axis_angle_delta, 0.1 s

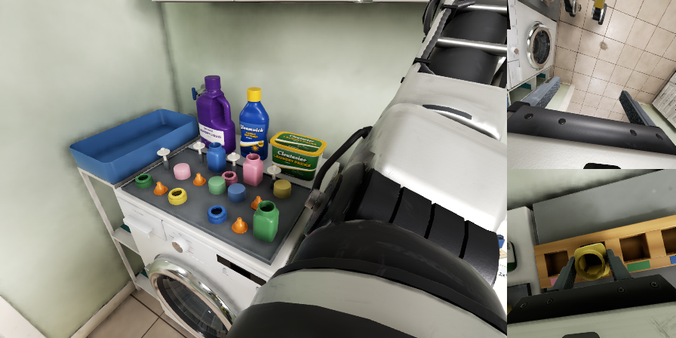R -16 -734 88, -4 -46 -88, -100 6 2, 53. L 379 140 451, 0 0 -100, 0 100 0, 110. Base. Head -63 34. Camera 80 -79 514, 37 -74 -56, -89 -45 0

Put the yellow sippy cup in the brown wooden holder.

right position: 0.1 0.0 -0.1; gripper: 7.3
left position: 0.0 0.0 0.0
base: 0.0 0.0 0.0
